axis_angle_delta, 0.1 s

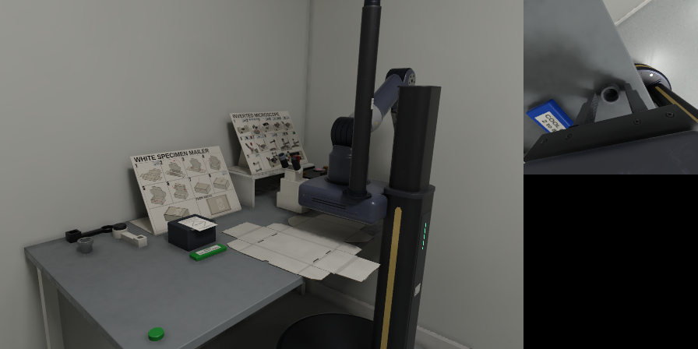R 14 -432 778, 0 0 -100, -96 27 0, 50. Base. Camera -572 1160 1265, 65 -72 -22, -74 -67 2

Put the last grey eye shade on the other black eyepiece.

position: 0.0 -0.1 0.0; gripper: 4.6
base: 0.0 0.0 0.0
